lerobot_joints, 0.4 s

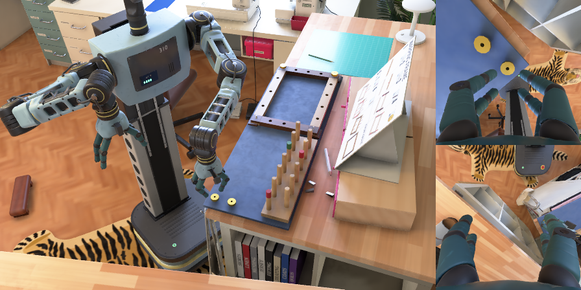R joints 115 69 -86 111 109 -111 -44, 401 -302 1217, 0 0 -100, 0 100 0, 112, tips 19 -66 131, 19 66 131, -19 66 131, -19 -66 131. L joints 77 -9 -82 52 -107 90 -46, 507 -87 977, 0 0 -100, -28 -96 0, 35, tips 18 25 131, 19 -26 131, -19 -26 131, -19 25 131. Torso joints 768. Base. Camera 1314 -574 2049, -61 40 -69, 62 78 -9
{"right_j1.pos": 114.7, "right_j2.pos": 68.8, "right_j3.pos": -86.3, "right_j4.pos": 110.7, "right_j5.pos": 108.7, "right_j6.pos": -111.4, "right_j7.pos": -44.3, "right_grip.pos": 100, "right_thumb_x.pos": 18.6, "right_thumb_y.pos": -65.9, "right_thumb_z.pos": 131.1, "right_index_x.pos": 18.6, "right_index_y.pos": 65.8, "right_index_z.pos": 131.2, "right_middle_x.pos": -18.6, "right_middle_y.pos": 65.7, "right_middle_z.pos": 131.2, "right_ring_x.pos": -18.6, "right_ring_y.pos": -65.7, "right_ring_z.pos": 131.2, "left_j1.pos": 76.6, "left_j2.pos": -9.2, "left_j3.pos": -81.9, "left_j4.pos": 52.1, "left_j5.pos": -106.9, "left_j6.pos": 89.8, "left_j7.pos": -45.8, "left_grip.pos": 31, "left_thumb_x.pos": 18.4, "left_thumb_y.pos": 25.5, "left_thumb_z.pos": 130.9, "left_index_x.pos": 18.6, "left_index_y.pos": -25.9, "left_index_z.pos": 130.8, "left_middle_x.pos": -18.6, "left_middle_y.pos": -25.6, "left_middle_z.pos": 130.7, "left_ring_x.pos": -18.6, "left_ring_y.pos": 25.2, "left_ring_z.pos": 130.9, "t1.pos": 768.0, "forward.pos": 0.0, "left.pos": 0.0, "turn_left.pos": 0.0}

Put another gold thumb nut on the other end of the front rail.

{"right_j1.pos": 114.7, "right_j2.pos": 68.8, "right_j3.pos": -86.3, "right_j4.pos": 110.7, "right_j5.pos": 108.7, "right_j6.pos": -111.4, "right_j7.pos": -44.3, "right_grip.pos": 100, "right_thumb_x.pos": 18.6, "right_thumb_y.pos": -65.8, "right_thumb_z.pos": 131.2, "right_index_x.pos": 18.6, "right_index_y.pos": 65.7, "right_index_z.pos": 131.2, "right_middle_x.pos": -18.6, "right_middle_y.pos": 65.7, "right_middle_z.pos": 131.2, "right_ring_x.pos": -18.6, "right_ring_y.pos": -65.7, "right_ring_z.pos": 131.2, "left_j1.pos": 76.2, "left_j2.pos": -8.8, "left_j3.pos": -82.2, "left_j4.pos": 52.5, "left_j5.pos": -107.1, "left_j6.pos": 89.5, "left_j7.pos": -45.8, "left_grip.pos": 32, "left_thumb_x.pos": 18.4, "left_thumb_y.pos": 25.4, "left_thumb_z.pos": 130.9, "left_index_x.pos": 18.6, "left_index_y.pos": -25.8, "left_index_z.pos": 130.8, "left_middle_x.pos": -18.6, "left_middle_y.pos": -25.5, "left_middle_z.pos": 130.8, "left_ring_x.pos": -18.6, "left_ring_y.pos": 25.5, "left_ring_z.pos": 131.0, "t1.pos": 767.9, "forward.pos": -0.1, "left.pos": 0.0, "turn_left.pos": 0.0}
